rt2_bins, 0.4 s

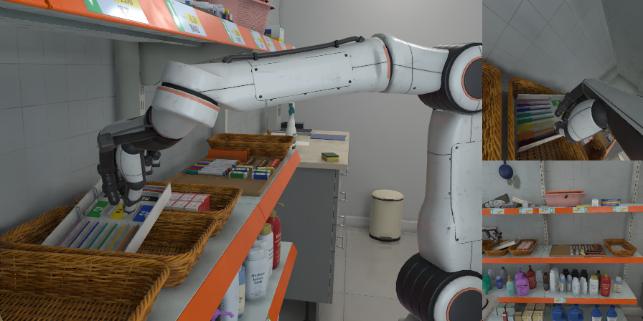R 604 62 128, 21 -32 -92, 76 -53 36, 9, tips 21 51 176, 33 82 178, 9 82 178, -14 57 94, -30 56 85. Base. Camera 223 804 357, 22 -96 -19, -97 -23 1

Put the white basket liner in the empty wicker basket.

0 120 116 124 126 144 185 238 128 128 128 128 128 128 128 128 128 128 128 128 128 128 128 128 128 128
